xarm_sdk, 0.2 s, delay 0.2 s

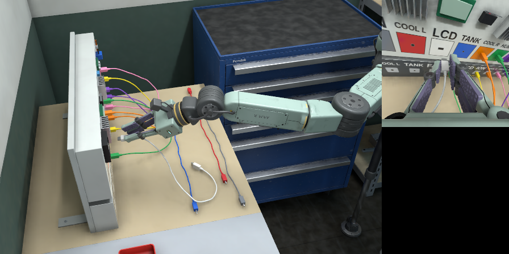R 1026 291 182, 89 -5 -45, 9 -95 28, 16. Base. Camera 814 1185 914, 4 -78 -62, -100 -3 -3
arm.set_servo_cartesian([1025.9, 290.5, 182.5, 147.6, -58.0, 33.8])
arm.set_gripper_position(114)
base.move(0.0, 0.0, 0.0)

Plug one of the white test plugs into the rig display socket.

arm.set_servo_cartesian([1035.6, 295.0, 183.2, 147.6, -58.4, 33.7])
arm.set_gripper_position(0)
